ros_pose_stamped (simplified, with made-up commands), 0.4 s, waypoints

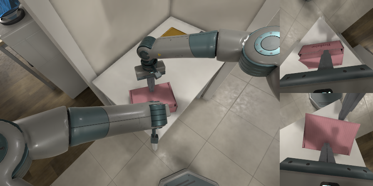R 714 -20 896, -10 2 -99, 16 99 1, 0. L 597 39 906, 38 -8 -92, 20 98 0, 0. Base. Camera 370 113 1539, 47 -9 -88, -37 -92 -10
right_pose: {position: {x: 0.7143, y: -0.0198, z: 0.8964}, orientation: {x: -0.080, y: -0.995, z: -0.008, w: 0.052}}
right_gripper: {position: 0.0002}
left_pose: {position: {x: 0.5965, y: 0.0395, z: 0.9058}, orientation: {x: 0.096, y: 0.975, z: -0.020, w: 0.197}}
left_gripper: {position: 0.0000}
base: {forward: 0.0000, left: 0.0000, turn_left: 0.000}

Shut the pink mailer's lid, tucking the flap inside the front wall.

right_pose: {position: {x: 0.7135, y: -0.0199, z: 0.8901}, orientation: {x: -0.079, y: -0.995, z: -0.007, w: 0.054}}
right_gripper: {position: 0.0050}
left_pose: {position: {x: 0.5920, y: 0.0413, z: 0.9079}, orientation: {x: 0.097, y: 0.977, z: -0.019, w: 0.192}}
base: {forward: -0.0002, left: 0.0001, turn_left: 0.000}
